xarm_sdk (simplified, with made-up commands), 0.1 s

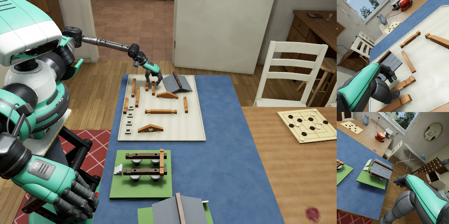R 378 -461 401, 1 0 -100, 100 0 1, 96, tips 15 -12 123, 21 106 124, 4 106 125, -13 107 122, -28 104 102. L 390 517 59, 0 -1 -100, -99 -16 0, 26, tips 15 -26 125, 24 -67 125, 7 -67 125, -10 -40 66, -22 -39 59. Base. Camera 621 -741 915, -8 76 -64, 99 13 3
right.set_servo_cartesian([377.6, -460.8, 401.1, 179.7, 0.0, 90.0])
right.set_gripper_position(850)
right.move_thumb(14.9, -12.0, 123.1)
right.move_index(21.1, 105.6, 124.2)
right.move_middle(3.9, 106.3, 125.3)
right.move_ring(-12.6, 106.7, 121.6)
right.move_little(-28.2, 104.4, 102.2)
left.set_servo_cartesian([389.5, 517.2, 58.7, 180.0, -0.5, -80.6])
left.set_gripper_position(228)
left.move_thumb(15.3, -26.3, 124.6)
left.move_index(24.1, -67.1, 125.1)
left.move_middle(6.6, -67.1, 125.2)
left.move_ring(-9.8, -40.0, 65.8)
left.move_little(-21.5, -38.9, 59.4)
base.move(0.0, 0.0, 0.0)

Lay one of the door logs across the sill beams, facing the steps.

right.set_servo_cartesian([378.0, -461.3, 400.5, 179.7, 0.0, 90.0])
left.set_servo_cartesian([388.9, 520.5, 47.5, 180.1, -0.1, -80.5])
left.set_gripper_position(230)
left.move_thumb(15.3, -25.6, 124.6)
left.move_ring(-9.8, -39.9, 65.8)
left.move_little(-21.3, -38.9, 59.5)
base.move(0.1, -0.2, 0.0)
